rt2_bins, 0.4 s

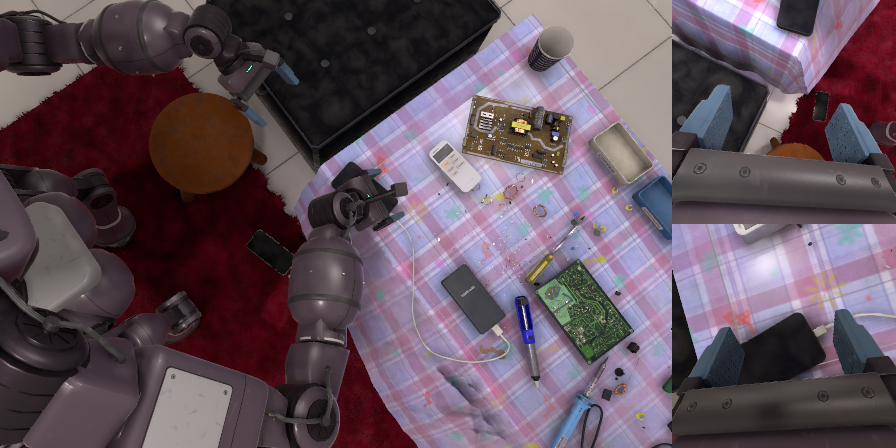R 754 -271 67, 67 -11 -73, -16 -99 -1, 90. L 685 4 142, 22 -68 -70, -95 -30 0, 94. Camera 563 -362 1058, 8 10 -99, 80 -59 0

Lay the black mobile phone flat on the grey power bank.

0 126 133 128 129 128 70 11 128 128 128 128 128 128 0
